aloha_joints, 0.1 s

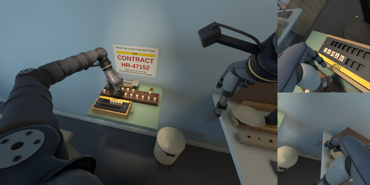R joints 117 27 -80 120 -95 99 -89, 424 -38 1128, 0 0 -100, 100 0 0, 96, tips 15 -12 123, 21 106 124, 4 106 125, -13 107 122, -28 104 102. L joints 74 70 -77 76 122 -93 -98, 466 423 892, -1 0 -100, 23 97 0, 12, tips 15 -28 125, 15 -65 126, 6 -44 74, -10 -41 66, -21 -39 59. Torso joints 635. Camera 121 43 1351, 62 38 -69, 52 -85 0
[1.291, 1.223, -1.335, 1.321, 2.128, -1.627, -1.712, 0.12, 0.015, -0.028, 0.125, 0.015, -0.065, 0.126, 0.006, -0.044, 0.074, -0.010, -0.041, 0.066, -0.021, -0.039, 0.059, 2.050, 0.480, -1.397, 2.089, -1.652, 1.727, -1.551, 1.00, 0.015, -0.012, 0.123, 0.021, 0.106, 0.124, 0.004, 0.106, 0.125, -0.013, 0.107, 0.122, -0.028, 0.104, 0.102, 0.635]

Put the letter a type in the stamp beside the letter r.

[1.309, 1.308, -1.385, 1.399, 2.158, -1.358, -1.416, 0.12, 0.015, -0.028, 0.125, 0.015, -0.065, 0.126, 0.006, -0.044, 0.074, -0.010, -0.041, 0.066, -0.021, -0.040, 0.059, 2.051, 0.480, -1.396, 2.088, -1.651, 1.727, -1.553, 1.00, 0.015, -0.012, 0.123, 0.021, 0.106, 0.124, 0.004, 0.106, 0.125, -0.013, 0.107, 0.122, -0.028, 0.104, 0.102, 0.635]
